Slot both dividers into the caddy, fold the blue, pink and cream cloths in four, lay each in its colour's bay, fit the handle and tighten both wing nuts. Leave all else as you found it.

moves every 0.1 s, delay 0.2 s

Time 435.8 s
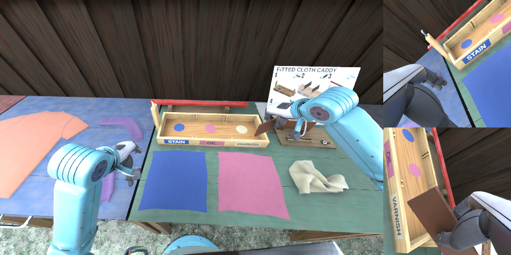C548 R578600343529594518449499586002t515538625i521555626m504554625e619583261 L452611304500600497508497400096t515512623i521394624m504394625e429615240 E495548

R441496506500477501500
R442501511500477501500
R445507516500477501500t499507497
R447512520500477501500
R450517524500478501500
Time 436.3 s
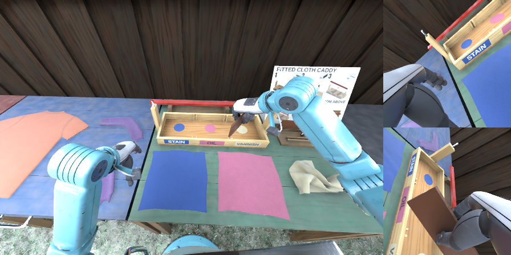C548 R546598346519594527419499559002t515538625i521555626m504554625e606586277 L452611304500600497508497400096t515512623i521394624m504394625e429615240 E495548

R453521528500478501500
R455523530500478501500
R456524531500479501500
R459523530500480501500
R463523526501482501500
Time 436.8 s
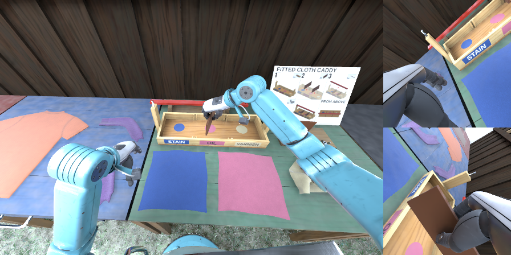C548 R520608360506595531402499521002t515538624i521555626m504554625e587586290 L452611304500600497508497400096t515512623i521394624m504394625e429615240 E495548

R473522519501487501500
R484522512501492501500
R493520506500496501500
R498518502
R500511501
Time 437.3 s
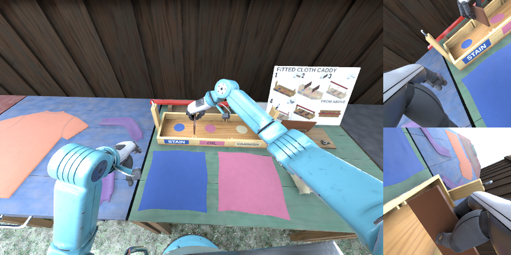C548 R505620371496595532400497496002t515538624i521555626m504554625e567581299 L452611304500600497508497400096t515512623i521394624m504394625e429615240 E495548

hold
hold
R502499501498499501500
R502498501496498502500
R501498500
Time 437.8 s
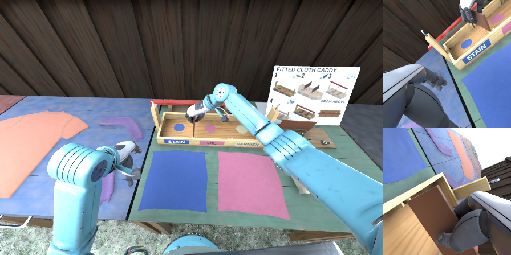C548 R505623371496595531400497496002t515538624i521555626m504554625e565582299 L452611304500600497508497400096t515512623i521394624m504394625e429615240 E495548

R500499500498500500500
hold
R500500500500500500500
hold
hold
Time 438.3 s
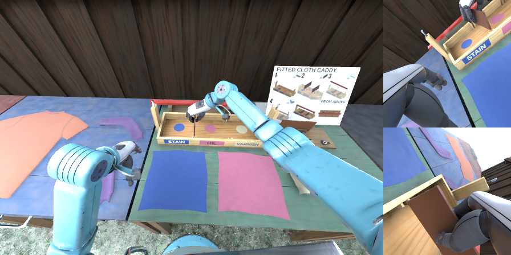C548 R505623371494596527400495495002t515538624i521555626m504554625e564580300 L452611304500600497508497400096t515512623i521394624m504394625e429615240 E495548

R500504500
R500509500499500501500
R500511500
R500509500500500500500
R500505500
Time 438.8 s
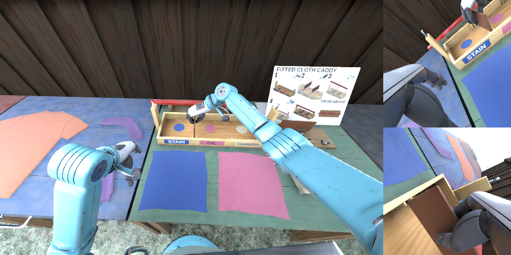C548 R505625371493596527400494494002t515538624i521555626m504554625e564580299 L452611304500600497508497400096t515512623i521394624m504394625e429615240 E495548

hold
hold
hold
R500506500
R500512500499500500500
R500515501
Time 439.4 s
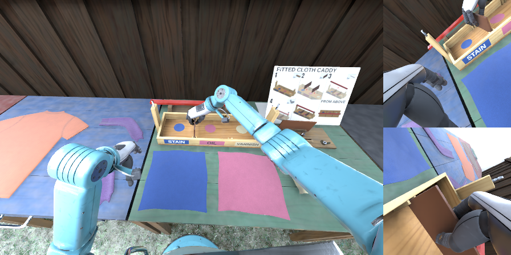C548 R505627371493596527400495494002t515538624i521555626m504554625e563581299 L452611304500600497508497400096t515512623i521394624m504394625e429615240 E495548

R500515501499500500500
R500515501
R500512500499500500500t498506498
R500508500
hold
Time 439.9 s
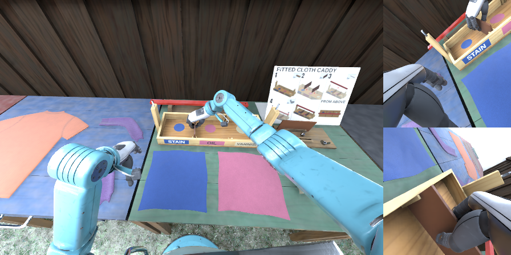C548 R505634371493596526400494494002t515538624i521556626m504554625e560581299 L452611304500600497508497400096t515512623i521394624m504394625e429615240 E495548

hold
hold
R500500500498500499500t501510497i500495498m501496499
R500498501496500499500i500494498
R500496501495500499500i500494497
R500495501496500499500t501510497m500495498
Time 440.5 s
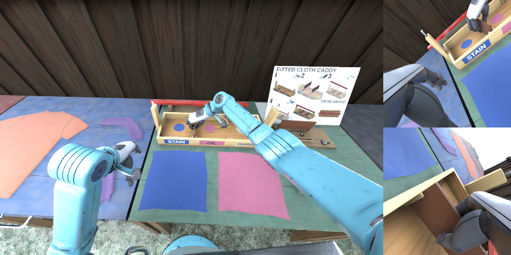C548 R505636371494597524400495494002t513538624i521556626m504554625e559581300 L452611304500600497508497400096t515512623i521394624m504394625e429615240 E495548

hold
R500496500499500500500t501510497
R500497500
hold
hold
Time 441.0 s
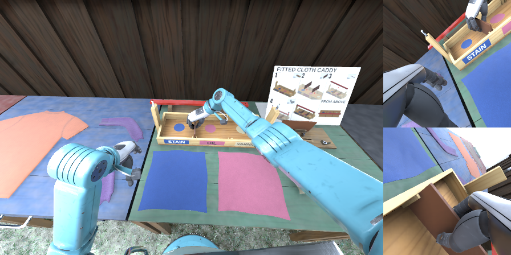C548 R505635371495598519400496495002t514538624i521556625m504555626e556577301 L452611304500600497508497400096t515512623i521394624m504394625e429615240 E495548

Rt501508498i500495499m500496498
Rt500503499i500498499m500499499
Rt500499500i500501500m500501500
R500499500t500499500
Rt500498500i500502500m500502500
Rt500498500i500503500m500503500
Rt500495500i500506500m500507500
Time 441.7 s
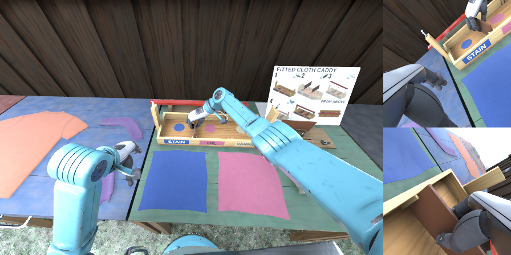C548 R505634371495598519400496495004t514537625i521557625m504555626e556576302 L452611304500600497508497400096t515512623i521394624m504394625e429615240 E495548

Rt501493500i500508500m500509500
Ri500505500
hold
hold
hold
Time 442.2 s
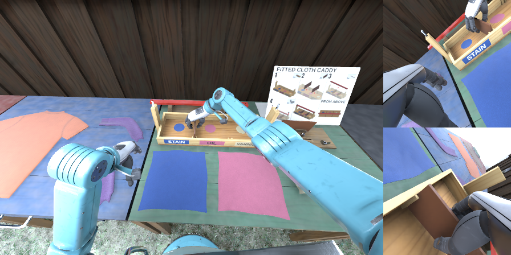C548 R505634371495598519400496495020t515530625i521565625m504565626e556576302 L452611304500600497508497400096t515512623i521394624m504394625e429615240 E495548

R500500501501500500500t500499500m500500499
R500499506506501499500
R500497512511503498500
R499496517515505498500
R499496519517506498500
R499497518516505498500
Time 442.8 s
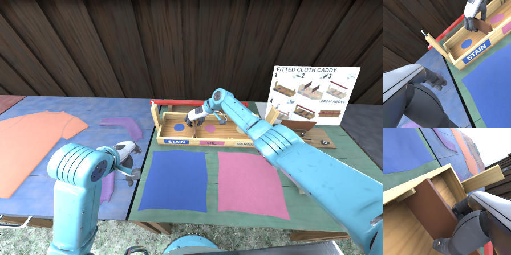C548 R505633375497596529400498497022t515528625i521565625m504566625e557578301 L452611304500600497508497400096t515512623i521394624m504394625e429615240 E495548

R500497515514504499500
R500499508508502500500
R499500503503501500500
hold
Rt500504500i500498500m500498500
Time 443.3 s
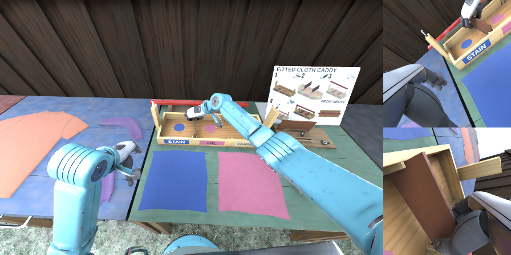C548 R505632383502587549400500504022t515528625i521565625m504566625e560583298 L452611304500600497508497400096t515512623i521394624m504394625e429615240 E495548

Rt500506500i500496500m500496500
Ri500496500m500496500
Rt500505500i500496500m500496500
Rt500505500i500496500m500496500
Rt500500499i500496500m500496500
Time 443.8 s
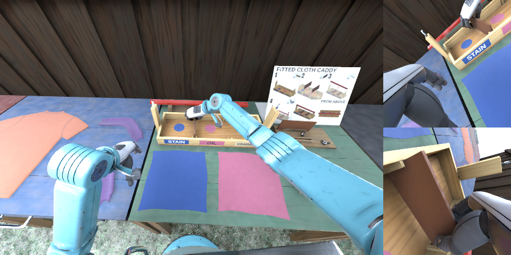C548 R505632383502587550400500504013t515533625i521561625m504562625e560583298 L452611304500600497508497400096t515512623i521394624m504394625e429615240 E495548

Rt500500499i500495500m500496500
Ri500495500m500496500
Ri500495500m500495500
Rt500499500i500495500m500495500
Rm500495500
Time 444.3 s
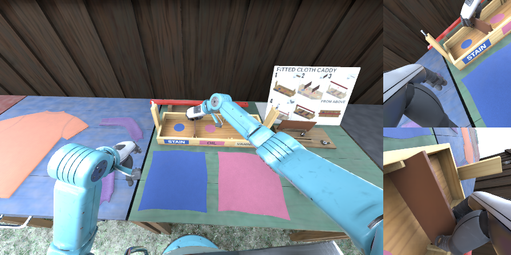C548 R505632383502587550400500504006t515534624i521555625m504556625e560583298 L452611304500600497508497400096t515512623i521394624m504394625e429615240 E495548

Rt501507498i499496498m500500499
R501500500t501514496i499493496m500498498
Rt502519494i499490495m500497497
Rt502516494i499489495
Rt502516495i499488495m501495498
